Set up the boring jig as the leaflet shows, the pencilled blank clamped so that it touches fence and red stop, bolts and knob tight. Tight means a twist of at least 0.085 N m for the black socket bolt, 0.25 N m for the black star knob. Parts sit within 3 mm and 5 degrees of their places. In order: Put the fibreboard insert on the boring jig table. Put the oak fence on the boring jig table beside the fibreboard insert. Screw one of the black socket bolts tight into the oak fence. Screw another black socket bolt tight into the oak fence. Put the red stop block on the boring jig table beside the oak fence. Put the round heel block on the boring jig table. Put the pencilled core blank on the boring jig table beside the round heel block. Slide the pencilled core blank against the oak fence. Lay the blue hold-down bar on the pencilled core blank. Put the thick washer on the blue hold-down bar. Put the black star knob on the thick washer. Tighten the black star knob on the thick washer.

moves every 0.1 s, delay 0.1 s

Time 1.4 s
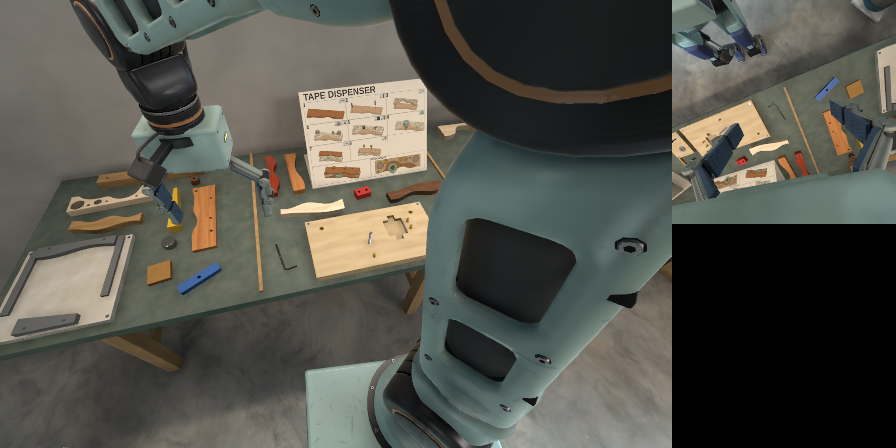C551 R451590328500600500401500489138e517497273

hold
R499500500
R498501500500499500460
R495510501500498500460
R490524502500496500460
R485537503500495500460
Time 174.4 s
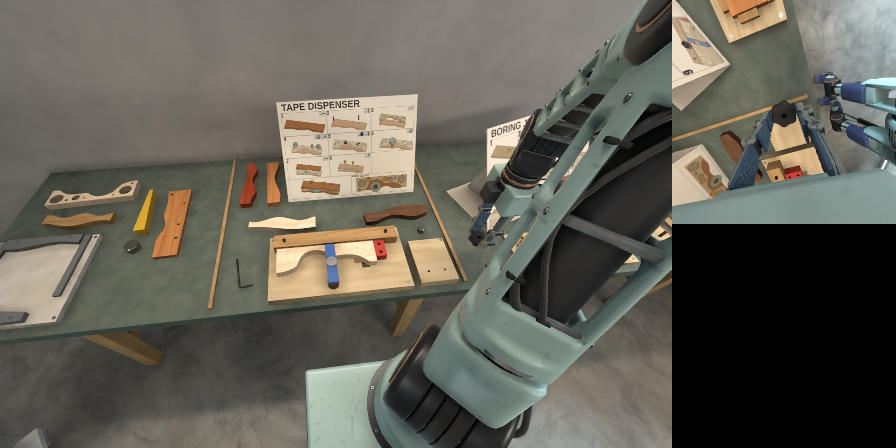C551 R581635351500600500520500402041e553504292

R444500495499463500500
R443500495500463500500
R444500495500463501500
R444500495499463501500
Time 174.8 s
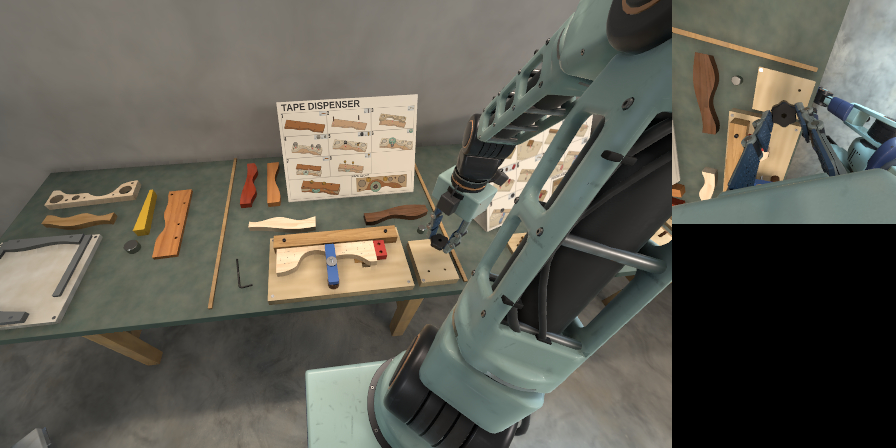C551 R556635348501600500569500428041e545500288

R444501495499463501500
R444501495500463501500
R444500495500463501500
R444500495500463501500
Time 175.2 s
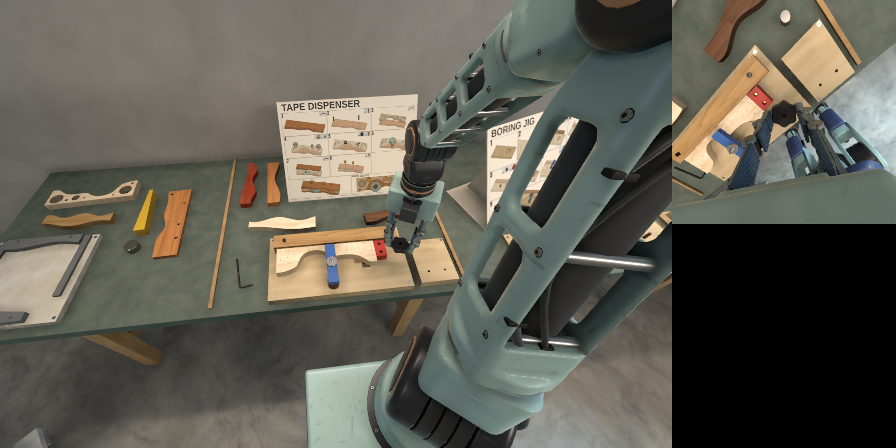C551 R532635346501600500597499476041e539500287

R443500495499463501500
R444500495499464501500
R449500496500467501500
R457500497500471501500e500505514
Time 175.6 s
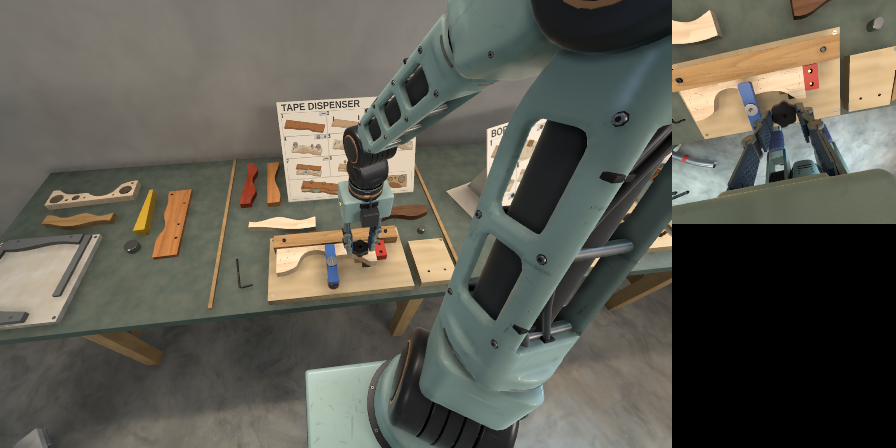C551 R508635344501600500595499531041e535501291

R470502498500480501500e505506515
R485506499500490501500e507506514
R495507500
R499504500500499501500
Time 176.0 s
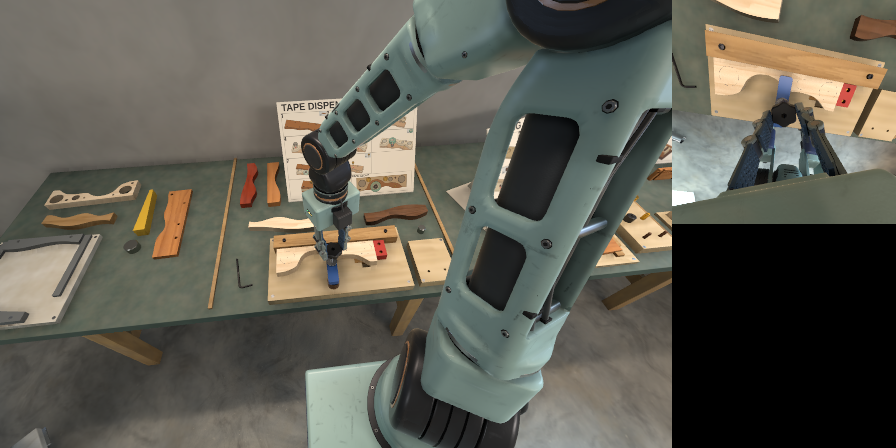C551 R497636342500600500584500554041e537503297

hold
hold
R500501500
R500503500e504502504
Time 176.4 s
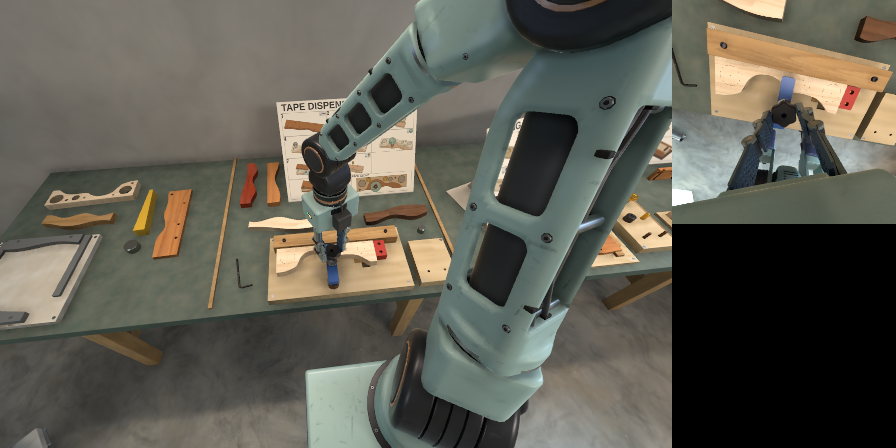C551 R497637342499600500584500554041e537503297

R499504500e506503507
R499505499e505504508
R499506499e505504508
R500506500e505504507
